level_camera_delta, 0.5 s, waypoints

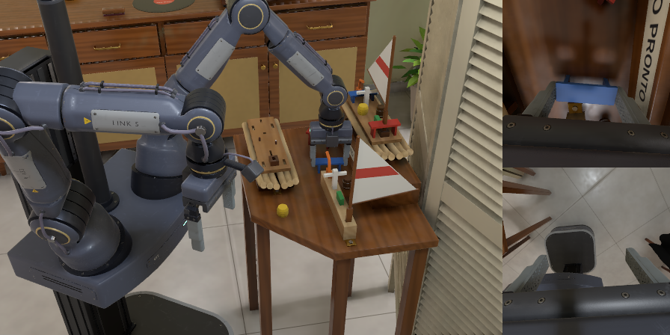R -94 686 769, 0 100 0, -42 0 -91, 110. L 183 956 1315, 0 100 0, 100 0 -1, 79. Base. Camera 990, -2 59 80, 100 4 0

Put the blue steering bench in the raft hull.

R500501499500500500500 L460450530501500500489 B500499500
